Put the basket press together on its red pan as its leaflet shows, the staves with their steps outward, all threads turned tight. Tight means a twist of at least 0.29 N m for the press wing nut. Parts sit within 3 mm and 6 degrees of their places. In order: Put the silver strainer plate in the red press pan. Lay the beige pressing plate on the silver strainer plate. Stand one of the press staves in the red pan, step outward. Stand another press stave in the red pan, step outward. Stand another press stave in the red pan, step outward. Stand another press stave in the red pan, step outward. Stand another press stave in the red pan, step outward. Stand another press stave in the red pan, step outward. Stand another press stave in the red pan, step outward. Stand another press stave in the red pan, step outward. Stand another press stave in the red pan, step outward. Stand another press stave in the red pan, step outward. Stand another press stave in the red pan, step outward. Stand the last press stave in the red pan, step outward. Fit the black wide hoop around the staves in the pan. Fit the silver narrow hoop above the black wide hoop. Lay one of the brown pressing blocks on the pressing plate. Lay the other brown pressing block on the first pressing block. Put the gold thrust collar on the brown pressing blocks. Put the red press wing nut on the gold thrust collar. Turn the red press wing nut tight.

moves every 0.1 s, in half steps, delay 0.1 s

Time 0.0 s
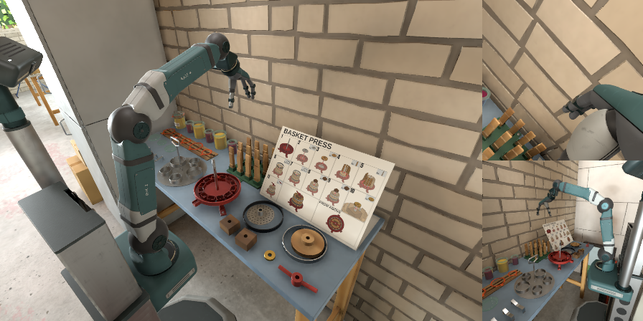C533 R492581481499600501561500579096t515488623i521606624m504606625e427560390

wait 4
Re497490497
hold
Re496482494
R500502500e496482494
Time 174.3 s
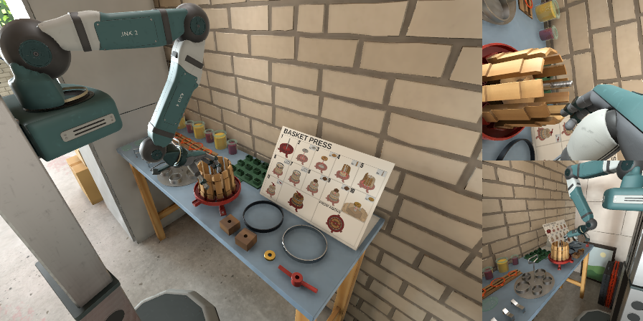C533 R463631431556582486536491593093t515491624i522601625m505596626e464512436

hold
hold
hold
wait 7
R512498499503508504500t500514502i500492501m500491500
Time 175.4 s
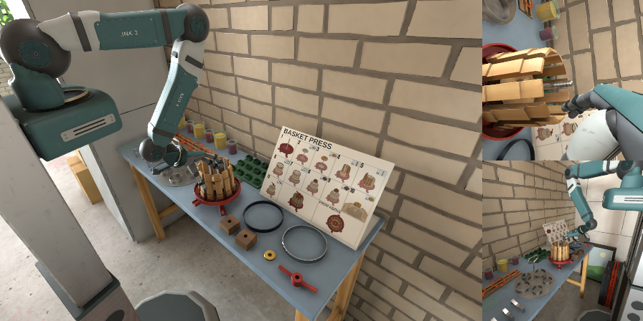C533 R463631431556582486536491593096t515488623i524606624m506606625e464512436

R526496497507514508500t500518502i500488501m500488500
R538494496508520511500t500516501i500487500m500488500
R545494495510522512500t500511500i500489500m500488500
R550498494513526515500t500512500i500488500m500488500
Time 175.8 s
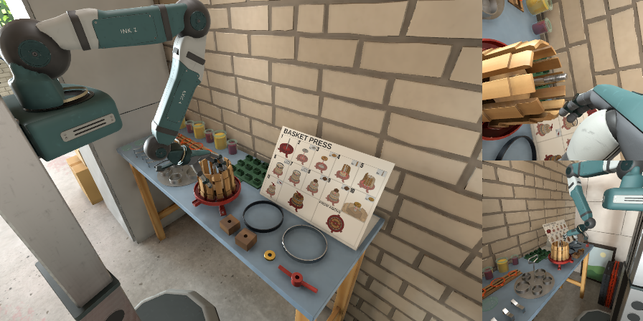C533 R469630430550585485546489588072t515505625i524592625m506593625e467507431

R558502491513530518500t500513500i500488500m500488500
R564510492513532518500t500512500i500488500m500488500
R564518492513530518500t500510500i500488500m500488500
R563524494513530518500t500509500i500488500m500488500
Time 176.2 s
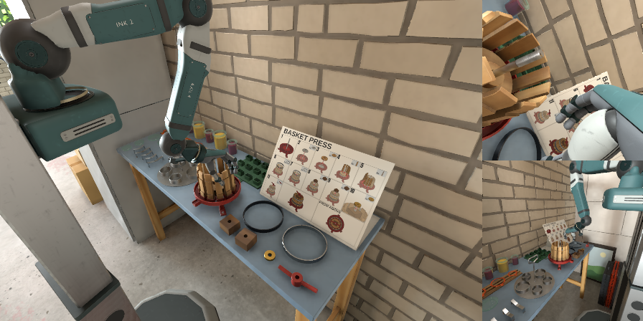C533 R480632429536592484564488576043t515520625i524577625m506578625e470501424

R562528493513530518500t500509500i500488500m500488500
R562534493512528517500t500507500
R562538493513526515500t501507498i500496499m500497499
R562538493513528515500t500504500i500496500m500496500
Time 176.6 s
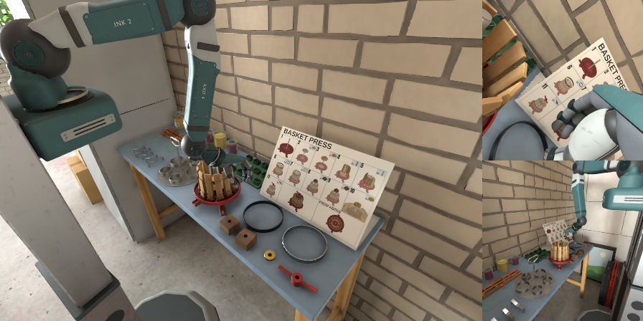C533 R492639428521597487579491560020t515529625i524563626m506565625e473503418

R562536493513528515500t501506498i500496499m500497499
R562536493512528517500t501513496i499492498m500493498
R563534494513528515500t500502500i500499500m500499500
R564532492513528515500t500506498i499497499m500497499
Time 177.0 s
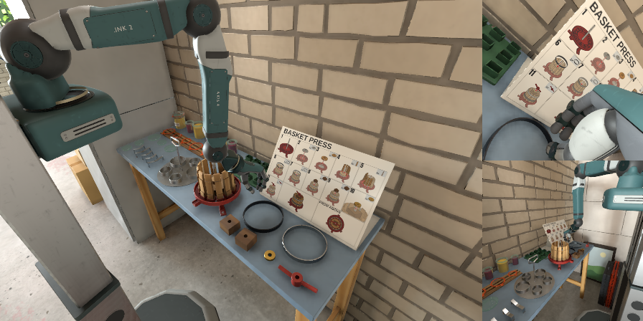C533 R504647426508599493591496542004t516539622i523557624m506559624e475508414

R564530492513528515500t500495502i500502501m500501501
R563530491511528514500t500494502i501503501m500501501
R560532492512526512500
R553538493510524512500
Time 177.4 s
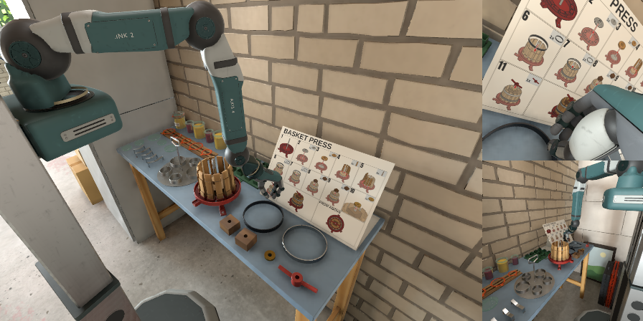C533 R517653425496600501597503523010t516535624i524560625m506560625e476514410

R544542493509520509500
R532540494506514505500
R521536495503510504500
R511532496
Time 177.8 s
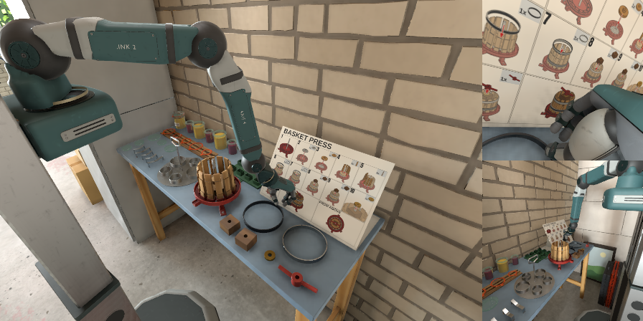C533 R525662425491599508599508511013t515533624i524561625m506560625e476524408

R505528498
R501518498
hold
hold
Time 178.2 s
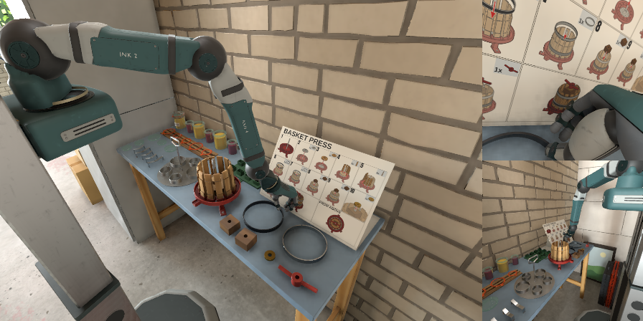C533 R526666424490599508599509510013t515533624i524561625m506560625e476528407

R500500500500500500500
R499502502
R498514504
R496528503t500506500i500495500m500496500
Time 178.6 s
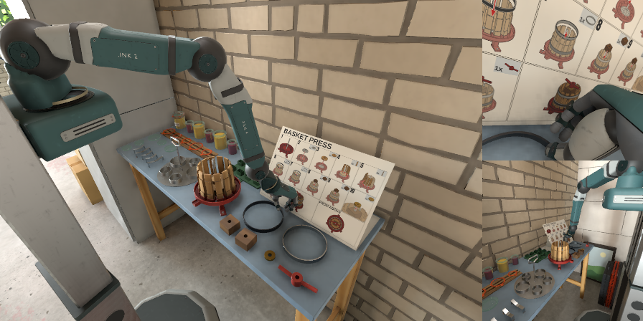C533 R526667424490599508599509510013t515533624i524561625m506560625e475530407

R497534501
R498530499i500495500m500495500
R500518500t500505500i500494500m500495500
Rt500505500i500499500m500501500
